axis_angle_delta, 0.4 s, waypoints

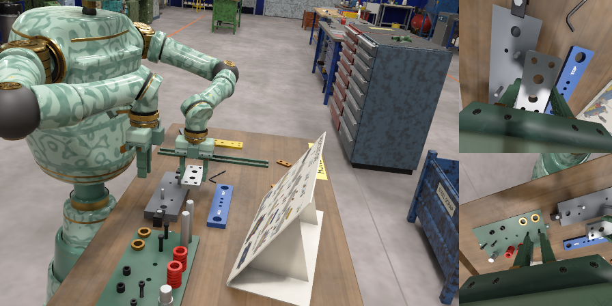R 333 -203 205, 1 0 -100, -19 98 0, 19. L 359 36 86, 1 -1 -100, 96 28 0, 56. Base. Camera 786 -957 663, -28 87 -42, 94 34 9

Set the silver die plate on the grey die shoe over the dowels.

right position: -0.1 0.0 0.0
left position: -0.4 -0.6 0.3; rotation: 0.01 -0.02 -1.00 1.5; gripper: 4.6
